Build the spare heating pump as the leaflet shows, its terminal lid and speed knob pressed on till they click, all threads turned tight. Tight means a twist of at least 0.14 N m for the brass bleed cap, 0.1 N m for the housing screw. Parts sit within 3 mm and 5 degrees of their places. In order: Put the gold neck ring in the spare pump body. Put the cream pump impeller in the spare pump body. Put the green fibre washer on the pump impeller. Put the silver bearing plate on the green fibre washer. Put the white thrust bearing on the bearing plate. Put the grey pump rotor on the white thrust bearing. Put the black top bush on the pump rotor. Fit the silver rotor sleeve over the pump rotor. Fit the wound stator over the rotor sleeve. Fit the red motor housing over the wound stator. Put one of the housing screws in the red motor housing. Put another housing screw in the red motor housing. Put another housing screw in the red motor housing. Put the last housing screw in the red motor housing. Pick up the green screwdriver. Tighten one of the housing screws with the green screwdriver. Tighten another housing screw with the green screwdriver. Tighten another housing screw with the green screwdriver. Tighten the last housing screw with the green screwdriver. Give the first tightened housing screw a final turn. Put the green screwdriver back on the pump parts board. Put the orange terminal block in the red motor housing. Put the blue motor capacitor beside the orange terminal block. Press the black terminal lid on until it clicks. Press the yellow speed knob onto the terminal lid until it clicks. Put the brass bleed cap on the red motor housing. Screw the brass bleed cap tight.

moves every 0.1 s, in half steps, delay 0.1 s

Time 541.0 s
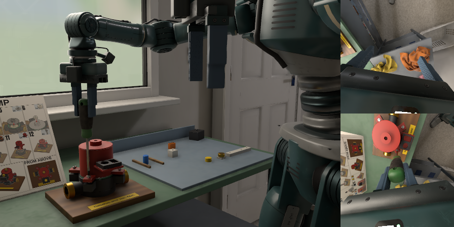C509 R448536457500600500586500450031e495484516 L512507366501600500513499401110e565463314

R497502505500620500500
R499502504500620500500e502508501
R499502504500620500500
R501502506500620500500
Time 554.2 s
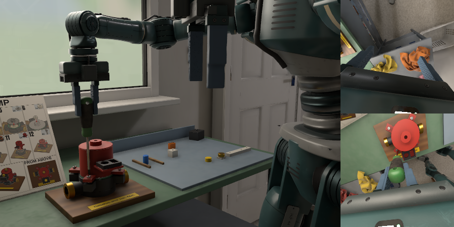C509 R449535457501600500578500563031e494481517 L512507366501600500513499401110e565463314

R500502503502378501500e499490502
R500506503500378500500
R499510504500394500500
R502510501500476500500
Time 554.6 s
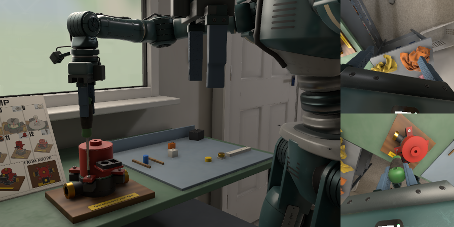C509 R449536458501600500499500600031e494480518 L512507366500600500513499401110e565463314

R500504500500566500500
R500504497500614500500e500504497
R498504496500624500500
R497504498500624500500
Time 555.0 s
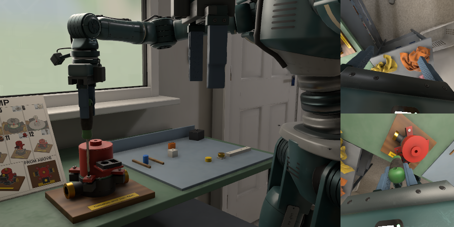C509 R449536458500600500523500597031e495481518 L512507366501600500513499401110e565463314

R497504498500624500500
R496504499500624500500e499504494
R496504499500614500500
R497504500500574500500
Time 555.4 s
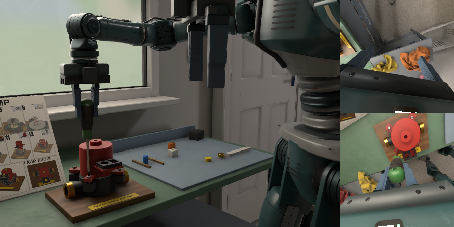C509 R449537457500600500590500543031e495483517 L512507366500600500513499401110e565463314

R499502502500528500500
hold
hold
R498504499501550498500
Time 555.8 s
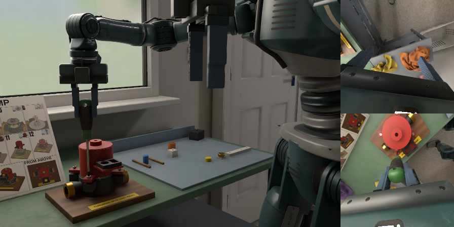C509 R448537457500600499599500511031e495483517 L512507366500600500513499401110e565463314

R497504500501600498500
R496504502500622500500
R498502503500624500500e500506497
R498502503500626500500
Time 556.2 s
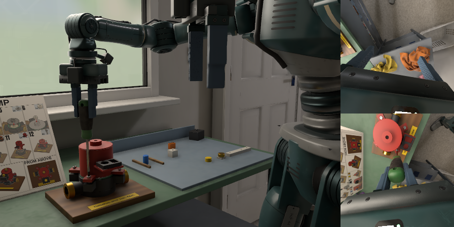C509 R448537457500600499590500456031e495485516 L512507366500600500513499401110e565463314

R498504503500624500500
R499504504500624500500
R499504504500622500500e503508502
R499502504498622499500
